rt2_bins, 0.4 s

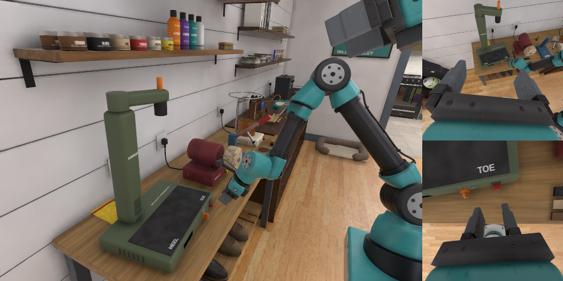R 593 -59 84, 51 8 -86, 15 -99 0, 36. L 305 188 644, 87 -16 -47, -27 -95 -17, 94. Camera 303 649 628, 42 -82 -38, -88 -47 4

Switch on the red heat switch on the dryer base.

0 144 123 107 125 145 128 158 128 128 128 128 128 128 0
